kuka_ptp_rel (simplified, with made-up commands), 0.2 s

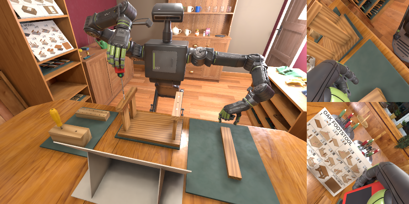R joints 132 34 -94 99 90 -86 52, 484 -116 1180, 9 -14 -99, 98 18 7, 35, tips 4 20 123, 22 68 125, 5 72 125, -13 77 122, -28 80 110. L joints 52 89 -61 97 126 -72 -94, 363 410 857, 13 -1 -99, 1 100 0, 40, tips 15 -9 124, 15 -84 125, 6 -44 74, -10 -40 66, -21 -39 60. Torso joints 348. Base. Camera 1055 164 1397, -81 -20 -56, -24 97 0

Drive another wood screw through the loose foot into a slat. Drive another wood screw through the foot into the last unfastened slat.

R: PTP_REL {A1 0.02, A2 0.05, A3 0.01, A4 0.05, A5 0.01, A6 -0.01, A7 0.01}
R: GRIP(20.7)
L: PTP_REL {A1 -1.41, A2 -0.23, A3 -1.06, A4 -0.79, A5 0.21, A6 1.63, A7 -2.03}
L: GRIP(39.5)
